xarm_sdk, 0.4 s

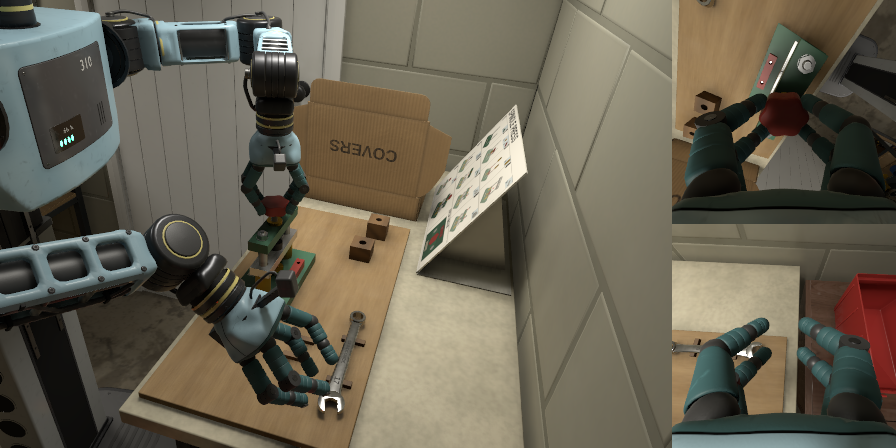R 533 -287 993, 76 -9 -65, -11 -99 0, 29, tips 19 -22 131, 19 23 131, -19 23 131, -19 -23 131. L 418 45 1033, 0 0 -100, -96 -28 0, 32, tips 19 24 130, 19 -24 131, -19 -23 130, -19 23 130. Base. Camera 563 -669 1443, -4 85 -52, 99 9 7
right.set_servo_cartesian([533.0, -286.8, 992.9, 179.8, -49.7, -6.2])
right.set_gripper_position(220)
right.move_thumb(18.8, -22.5, 130.8)
right.move_index(18.6, 22.6, 131.2)
right.move_middle(-18.6, 22.7, 130.6)
right.move_ring(-18.6, -22.5, 131.0)
left.set_servo_cartesian([417.7, 45.4, 1033.1, -179.9, -0.1, -73.7])
left.set_gripper_position(243)
left.move_thumb(18.8, 24.0, 130.0)
left.move_index(18.6, -24.2, 130.5)
left.move_middle(-18.6, -22.9, 129.9)
left.move_ring(-18.6, 23.1, 130.2)
base.move(0.0, 0.0, 0.0)

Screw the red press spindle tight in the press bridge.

right.set_servo_cartesian([533.1, -287.2, 992.7, 179.8, -49.7, -6.2])
right.set_gripper_position(221)
right.move_index(18.6, 22.8, 131.2)
right.move_middle(-18.6, 22.2, 130.6)
right.move_ring(-18.6, -22.9, 131.0)
left.set_servo_cartesian([418.7, 44.0, 1032.0, -180.0, -0.1, -138.6])
left.set_gripper_position(126)
left.move_thumb(18.7, 20.1, 129.2)
left.move_index(18.6, -12.8, 127.6)
left.move_middle(-18.6, -16.4, 128.2)
left.move_ring(-18.6, 15.9, 128.3)
